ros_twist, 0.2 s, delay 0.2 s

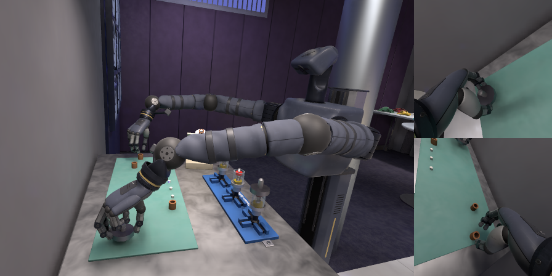R 684 -317 915, 0 0 -100, 71 70 0, 31, tips 15 24 124, 24 70 125, 6 69 126, -10 40 66, -22 39 60. L 771 224 899, 0 -1 -100, -100 0 0, 45, tips 15 -16 124, 24 -76 125, 6 -75 125, -9 -41 57, -22 -41 52. Base. Camera 777 749 1281, -35 -90 -27, -94 34 8

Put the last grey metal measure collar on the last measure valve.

right_twist: {linear: {x: 0.000, y: 0.000, z: 0.000}, angular: {x: 0.00, y: 0.00, z: 0.00}}
right_gripper: {position: 0.031}
right_thumb: {thumb_x: 0.000, thumb_y: 0.000, thumb_z: 0.000}
right_index: {index_x: 0.000, index_y: 0.000, index_z: 0.000}
right_middle: {middle_x: 0.000, middle_y: 0.000, middle_z: 0.000}
right_ring: {ring_x: 0.000, ring_y: 0.000, ring_z: 0.000}
right_little: {little_x: 0.000, little_y: 0.000, little_z: 0.000}
left_twist: {linear: {x: -0.207, y: -0.069, z: 0.091}, angular: {x: -0.02, y: 0.02, z: -0.12}}
left_gripper: {position: 0.030}
left_thumb: {thumb_x: 0.000, thumb_y: 0.000, thumb_z: 0.000}
left_index: {index_x: 0.000, index_y: 0.000, index_z: 0.000}
left_middle: {middle_x: 0.000, middle_y: 0.000, middle_z: 0.000}
left_ring: {ring_x: -0.001, ring_y: -0.007, ring_z: -0.002}
left_little: {little_x: -0.002, little_y: -0.005, little_z: -0.004}
cmd_vel: {linear: {x: 0.000, y: 0.000}, angular: {z: 0.00}}
